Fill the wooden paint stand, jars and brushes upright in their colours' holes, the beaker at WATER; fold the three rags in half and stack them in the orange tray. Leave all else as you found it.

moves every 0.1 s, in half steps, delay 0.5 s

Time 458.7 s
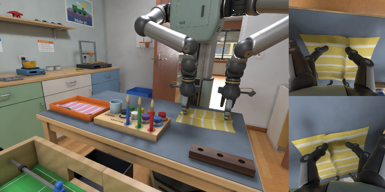C517 R555571435507599513544485588045t500468645i523602629m500530646r477603629e497470466 L598572420500600501455501411045t500532645i523399630m500470647r477400632e655457394

R500498502498482500500 L498494500498488500500
R498498502498482500500m500502500 L500496500498482500500
R500498502500482500500 L500498502500482500500
R500498502500482500500 L498498502500482500500
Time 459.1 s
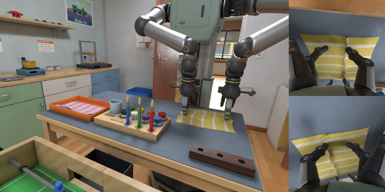C517 R555572435507599513542485590048t500466645i523602629m500532646r477603629e497469466 L599571420500600501455501411048t500534645i523399630m500468647r477400632e655457394

R498498502498482500500 L498498500498482500500
R499498504498482500500 L498498500498484500500
R501498504500482498500 L500498502500484498500
R502498502500482498500 L500498502500482498500
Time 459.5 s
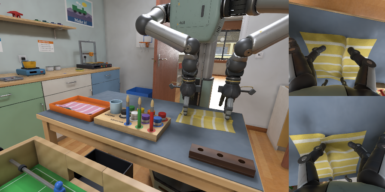C517 R555571435505599514530485594059t500461645i523602629m500538646r477603629e498468465 L598570419500600501464501407059t500539645i523399630m500462647r477400632e656457394

R500498502500482500500 L500498502500482500500
R500496502500482500500 L500498502498482500500
R498496502498482500500 L500498502498482500500
R498498502498482500500 L498498502500484500500
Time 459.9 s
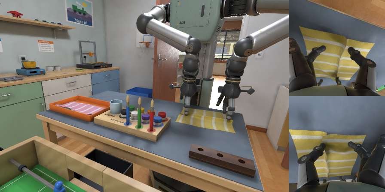C517 R555571435503599514517486598060t500460645i523602629m500538646r477603629e499467464 L598570419500600500476500403059t500539645i523399630m500462647r477400632e656457394

R501498504500482500500 L498498502500484500500
R501498504500482500500 L498498500498484500500
R500498502498482500500 L498498500498482500500
R500498502498482500500 L498498502500482500500
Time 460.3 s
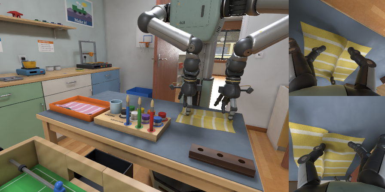C517 R555571435502599514503486599060t500460645i523602629m500538646r477603629e501466463 L598570419500600500489500401060t500539645i523399630m500462647r477400632e656458394

R498498502500482500500 L498498502500484498500
R499498504500482500500 L500498500500484498500e493496495
R501498504500482498500 L500498500500482500500
R500498502500482498500 L498498500498482500500
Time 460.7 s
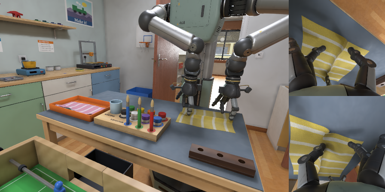C517 R555571435500599514490486599060t500460645i523602629m500538646r477603629e502464462 L598570419500600499502499400060t500539645i523399630m500462647r477400632e656458394

R500498502498482500500 L498500502498484500500
R500498502498482500500 L498498502500484500500
R501498504500482500500 L500498500500482500500
R498496502500482500500 L500498500498482500500
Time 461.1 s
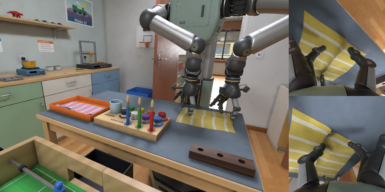C517 R555571435498599513476487596060t500460645i523602629m500538646r477603629e503463462 L598570418501600500515499401060t500539645i523399630m500462647r477400632e655458394

R498496502498482500500 L498498500498482500500
R500498502498482500500 L498498502500482500500
R501500504500482500500e504508501 L498498502500484498500
R501498504500482500500 L500498500500484498500
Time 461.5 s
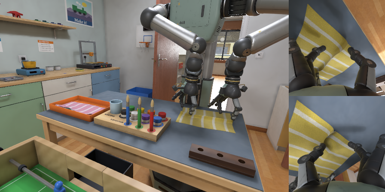C517 R555571435497599512463487592060t500460645i523602629m500538646r477603629e504461461 L598570418501600499527499404060t500539645i523399630m500462647r477400632e655458394

R499498504500482500500 L498498500498482500500
R498498502498482500500 L498498502498482500500
R500498502498482498500 L500500502500484500500
R500498502500482498500 L500500500500484500500
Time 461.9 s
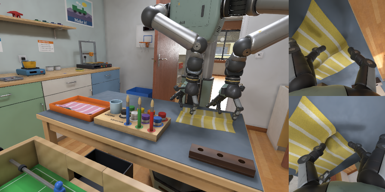C517 R555571435495599511451488586060t500460645i523602629m500538646r477603629e506460460 L598570418501600499540499408060t500539645i523399630m500462647r477400632e656458394

R498498502500482500500 L498498500498482500500
R500498502500482500500 L498498500498482500500
R500498502498482500500e504502499 L498498500500484500500
R498498502498482500500e498508502 L500498500500484500500
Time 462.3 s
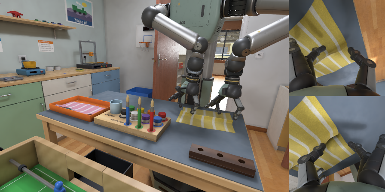C517 R555571435494599510440488579060t500460645i523602629m500538646r477603629e506460460 L597570417502600498552498414060t500539645i523399630m500462647r477400632e655459394

R499498504500484500500 L498498502500482498500
R499498504500482500500e498508502 L498498502498482498500
R500498502500482500500 L498498500498484500500e495496497
R500498502500482500500 L500498500500484500500
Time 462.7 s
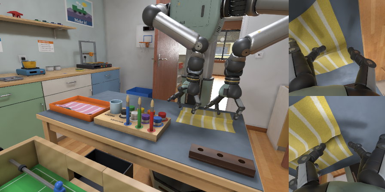C517 R555570435493599509429488570060t500460645i523602629m500538646r477603629e507459460 L597570417502600498562497422060t500539645i523399630m500462647r477400632e655459394

R500498502498482500500 L500498500500482500500
R501498504498482498500 L500498502500482500500
R498496502498482498500e496500501 L498498502498482500500
R496498503500482500500 L498498502498484500500
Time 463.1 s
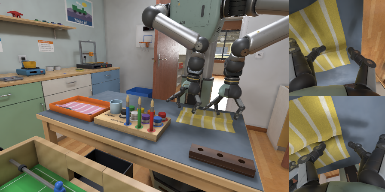C517 R555570435492599508421489560060t500460645i523602629m500538646r477603629e506460460 L597570417503600498572497431060t500539645i523399630m500462647r477400632e654460394

R498498502500482500500e498510502 L498498502500484500500
R500498502498482500500 L500500500500482500500
R500498502498482500500 L500500500498482498500
R500498502500480498500 L500498502498484498500
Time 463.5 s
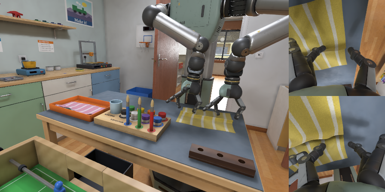C517 R556570435491599506413489548060t500460645i523602629m500538646r477603629e507459460 L597570416503600499580497441060t500539645i523399630m500462647r477400632e654459394

R498498500498488492500 L498498502500484500500
R493496497496496489500 L498498502500482500500
R492496493495500485500 L498498502498482500500
R492498493494500483500 L498500502498484500500
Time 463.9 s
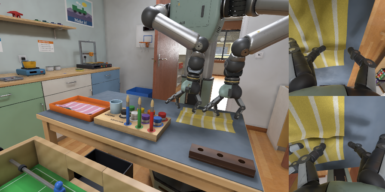C517 R555570435490599504407489536060t500460645i523602629m500538646r477603629e506460460 L597570416503600498588496452060t500539645i523399630m500462647r477400632e654460394

R492502493495500487500 L498502500500488500500
R493506495496500491500 L498506500500492500500
R498510498 L500508500
R500510502 L500510502
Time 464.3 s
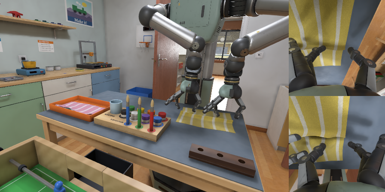C517 R555570434496600502404496529060t500460645i523602629m500538646r477603629e502459461 L597570416504600498593496464060t500539645i523399630m500462647r477400632e654460394

R500508502 L500508502
R498508502 L500506502
L500506502
R499502504
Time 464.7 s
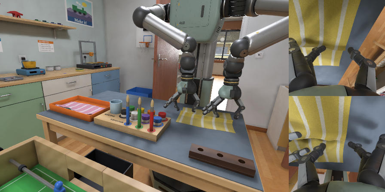C517 R553571432505600499405505529060t500460645i523602629m500538646r477603629e495460464 L597571416504600498596496471060t500539645i523399630m500462647r477400632e654461394

hold
hold
hold
R500496502 L501496504
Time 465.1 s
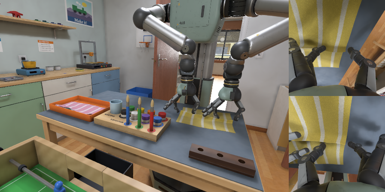C517 R554573432505600499404505529060t500460645i523602629m500538646r477603629e495461464 L597573415504600498596496471059t500539645i523399630m500462647r477400632e653462394

R500492502 L500492502
R500486502 L498488502
R500484502 L498484502
R498482502500502500500 L500480502500502500500
R498480502500506500500 L500478502500506500500
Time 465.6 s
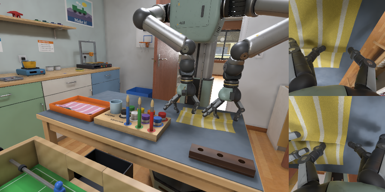C517 R554573433505600499405505529060t500460645i523602629m500538646r477603629e495461464 L597573415504600498596496471060t500539645i523399630m500462647r477400632e653462394

R500484502500516500500 L498486502500516500500
R500492502500528500500 L499494504500528498500e495494495
R498498502500534500500 L499496504500534498500
R498498502500536498500 L498496502500536500500
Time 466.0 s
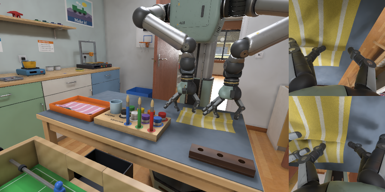C517 R554571432505600499405505529060t500460645i523602629m500538646r477603629e494460464 L597571416504600498596496471060t500539645i523399630m500462647r477400632e654461394

R501498504500534498500 L500498502500534500500
R501498504500534500500 L500498502498534500500
R500498502500534500500 L501498504498534500500
R500496502498534500500 L501498504500534500500e498494498
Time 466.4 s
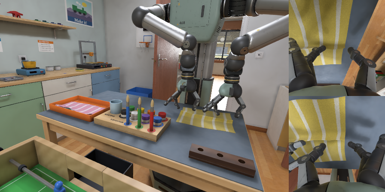C517 R554568432505600498410505543060t500460645i523602629m500538646r477603629e493460464 L597569416504600498590496457060t500539645i523399630m500462647r477400632e654460394

R498498502500534500500 L498498502500534498500
R498498502500534500500 L498496502500534498500
R500498502500534500500 L499496504500534500500
R501498504500534500500 L501498504500534500500
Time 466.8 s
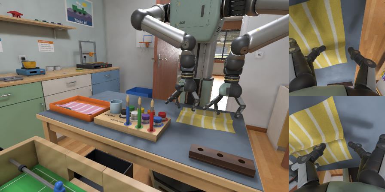C517 R554568432505600497424506565060t500460645i523602629m500538646r477603629e492462466 L597569416503600496576496435060t500539645i523399630m500462647r477400632e654459394

R501498504500536500500 L501498504500534500500
R500496502498534500500 L500498502500534500500
R498498502498534500500 L498498502500536500500
R500498502500534500500 L498498502500534500500
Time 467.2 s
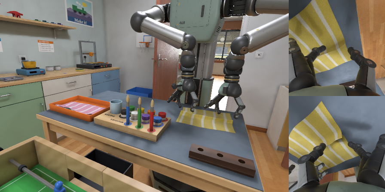C517 R554568432504600496443506582060t500460645i523602629m500538646r477603629e492465467 L597568416503600496557495418060t500539645i523399630m500462647r477400632e654459393

R500498502500534500500 L500498502498534500500
R500498502500534500500 L500498502498534500500e500492498
R501500504500534500500 L501498504500534500500
R501498504500534500500e504502499 L499498504500534500500
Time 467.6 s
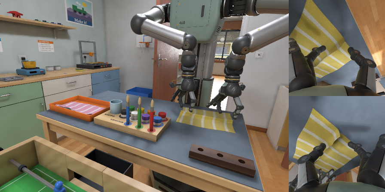C517 R554568432502600494467506594060t500460645i523602629m500538646r477603629e492467468 L597568416501600496534495406060t500539645i523399630m500462647r477400632e655458394

R500498502500534500500e505490495 L501498504500534498500
R500498502500534500500 L500498502500534498500
R500498502500534500500 L498498502500534500500
R500500502498534500500e505496495 L499498504500534500500
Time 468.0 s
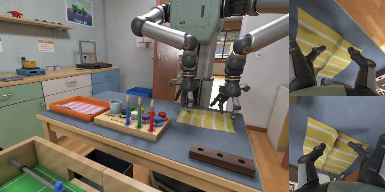C517 R554568432501600494492506600060t500460645i523602629m500538646r477603629e492470468 L597568416499600495508495400060t500539645i523399630m500462647r477400632e656457394

R500498502498534500500e506484491 L501498504500534500500
R500500502500532500500 L500500502500532500500
R498506502500524500500 L500506502500524500500
R499512504500514498500 L498512502500514500500
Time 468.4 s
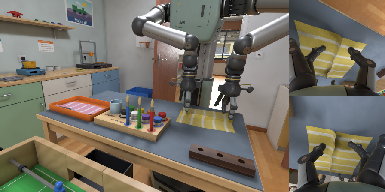C517 R554568432499600494518506598060t500460645i523602629m500538646r477603629e493470468 L597568416499600495482495402060t500539645i523399630m500462647r477400632e656456394

R498514502 L498514502
R498514502 L498514502
R500512502 L501512504
R501510504 L501510504
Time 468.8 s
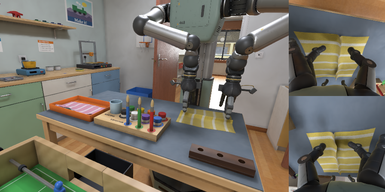C517 R554568432498600494541506591060t500460645i523602629m500538646r477603629e494469467 L597568416497600496459495409060t500539645i523399630m500462647r477400632e657456394

R501506504 L500506502
R500504502 L500502502
hold
hold
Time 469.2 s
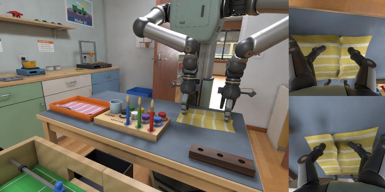C517 R554571432498600494545506589060t500460645i523602629m500538646r477603629e495471468 L596572416497600496455495411060t500539645i523399630m500462647r477400632e656457394

R499498504
hold
R498498502 L498498502
R498498500 L498498500
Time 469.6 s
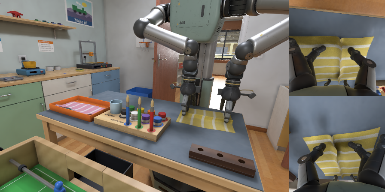C517 R554573432498600494545506589060t500460645i523602629m500538646r477603629e495472468 L597573416497600496456495411060t500539645i523399630m500462647r477400632e656458394

R497498496 L497498496
R494498493 L494498493
R494498491 L494500489
R491498488 L491500486
R491498486 L491498486
R491498488 L491498488
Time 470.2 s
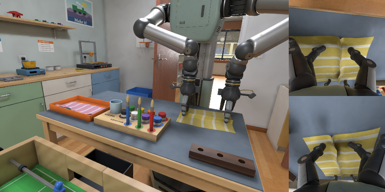C517 R554573432498600494545506589060t500460645i523602629m500538646r477603629e495472468 L597573416497600496456495411060t500539645i523399630m500462647r477400632e656458394

R492498491 L494498489
R492500491 L494498489
R494500491 L494498491
R497502495 L495502495
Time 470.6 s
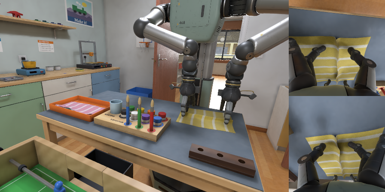C517 R553573430498600494545506589060t500460645i523602629m500538646r477603629e495472468 L595574413497600496456495411060t500539645i523399630m500462647r477400632e655458394

R497504496 L497504496
R498504500 L500504498
R498502500 L500502500
R498502502 L498502502
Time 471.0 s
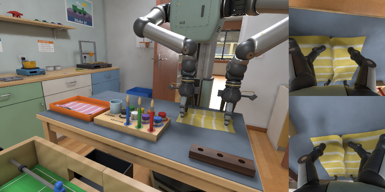C517 R551573427498600494545506589060t500460645i523602629m500538646r477603629e495471468 L594573410497600496455495411060t500539645i523399630m500462647r477400632e654458393

hold
R498500502
hold
hold
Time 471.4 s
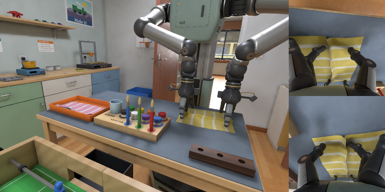C517 R550574425498600494545506589060t500460645i523602629m500538646r477603629e496471468 L593574409497600496456495411060t500539645i523399630m500462647r477400632e653458393

L498500500
R498500500 L498500498
R498500498m500501501 L497500496
R497500496 L497500495
R495500495 L494500493
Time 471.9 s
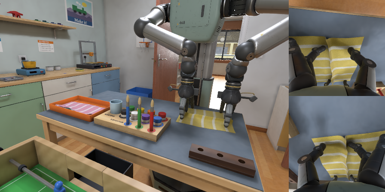C517 R550574425498600494545506589060t500460645i523602629m500538646r477603629e496471468 L593575409497600496455495411060t500539645i523399630m500462647r477400632e653458393

R495500495m500499500 L494500491m500503500
R495500495 L494500491
R495500495m500496500 L494500491m500506500
R494500493498500502500m500495500 L494500491m500507500
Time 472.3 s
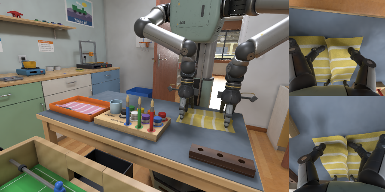C517 R550574425498600494545506589061t500460645i523602629m500539647r477603629e496471468 L593575408497600496455496411062t500539645i523399630m500460647r477400632e653458393

R494500493m500494500 L494500491m500508500
R495500495m500493500 L494500489m500509500
R495500495m500492500 L494500491m500509499
L494500493m500509499
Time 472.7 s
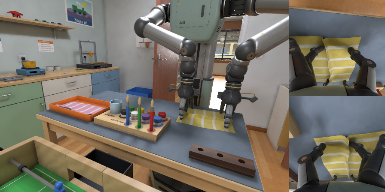C517 R549574424499600495545505589064t500460645i523602629m500542647r477603629e496471467 L592575407498600497455496411064t500539645i523399630m500458647r477400632e652458393

R497500496m500492499 L495500495m500507499
Lm500505500
Rm500494499 Lm500504500
Lm500502501
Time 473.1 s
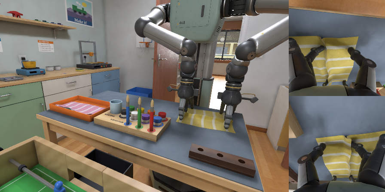C517 R549574423498600495545506589063t500460645i523602629m500541647r477603629e497471467 L591575405497600497455496411062t500539645i523399630m500459647r477400632e652458393

Rm500498500
Rm500502501 Lm500500501
R498500502m500504501
Lm500499500r500496496
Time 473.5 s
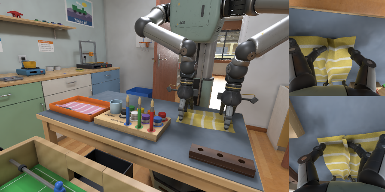C517 R548574422498600494545506589057t500460645i523602629m500535646r477603629e497471467 L591575404497600496455495411057t500539645i523399630m500465646r477400632e651458392

Rm500505501 Lm500498500
hold
R501498504m500506500 L501498504m500498500
R501496506m500506500 L501496506m500497500
R502492510m500506500 L502492508
R504488511m500503500 L504490509
R507490515m500499500 L505492513
R508496519m500498500 L506494517
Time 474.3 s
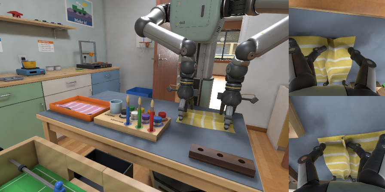C517 R548574421498600494545506589057t500460645i523602629m500535647r477603629e497471467 L590575404497600496455495411057t500539645i523399630m500465646r477400632e651458392

R508498519 L508498517e500498500
R506500517m500498500 L507500515e498496498
R505502513 L502502512e498500498
R504504509m500499500 L502504508
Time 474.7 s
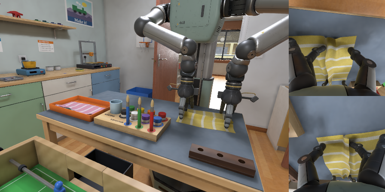C517 R549573423497600494545506589063t500460645i523602629m500541647r477603629e496470467 L591573405497600496456495411060t500539645i523399630m500462646r477400632e652457393

R503504505 L501504504
R501504504 L500504502
R499504504 L500504502
hold
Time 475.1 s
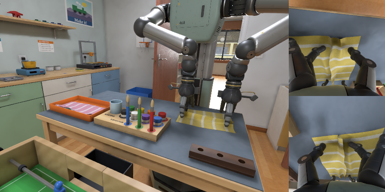C517 R551573426497600494545506589061t500460645i523602629m500539647r477603629e496471467 L593573408497600496455495411060t500539645i523399630m500462646r477400632e653457393

hold
R498500500
L498500500
R497500496 L498500498
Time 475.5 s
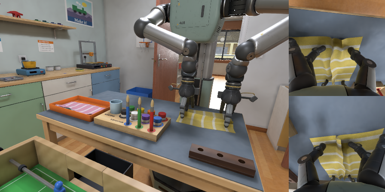C517 R551574427497600494545506589060t500460645i523602629m500538647r477603629e496472468 L593575408497600496456495411060t500539645i523399630m500462646r477400632e653457393

R497500495 L497500496
R494500493 L495500495
R494500493m500497500 L494500493m500501501
R494500493m500496500 L494500493m500503501
R494500493m500495500 L494500493
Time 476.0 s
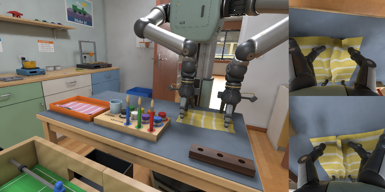C517 R551574427498600494545506589060t500460645i523602629m500538646r477603629e496472468 L593575408497600496456495411060t500539645i523399630m500462646r477400632e653458393

R494500493 L494502493m500507500
R494500493m500494500 L494502491m500508500
R496500493 Lm500510500
R497500495m500493500 L497502495m500512500
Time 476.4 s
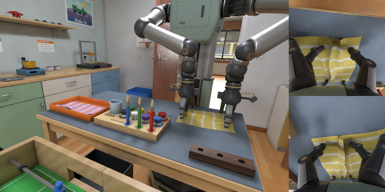C517 R550574426498600495545506589063t500460645i523602629m500541646r477603629e496472467 L592575407497600496455496411064t500539645i523399630m500458647r477400632e652458392

Lm500513499
Rm500493500 Lm500514499
Lm500513499
L498500500
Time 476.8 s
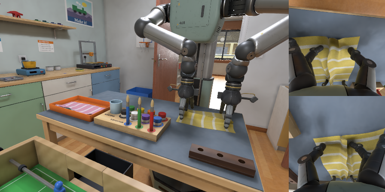C517 R550574424498600495545506589063t500460645i523602629m500541647r477603629e496471467 L592575406498600497455496411066t500539645i523399630m500456647r477400632e651457392

hold
hold
Lm500502500
Rm500496500 Lm500501500
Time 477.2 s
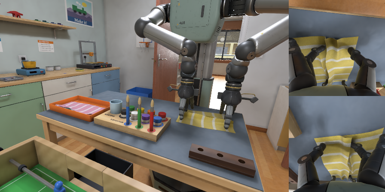C517 R549574424498600495545506589061t500460645i523602629m500539647r477603629e497471467 L591575405498600497455496411060t500539645i523399630m500462646r477400632e651457392

Lm500499500
hold
Rt500501500 Lm500498500
R498500502t500505500m500494500 Lm500497501
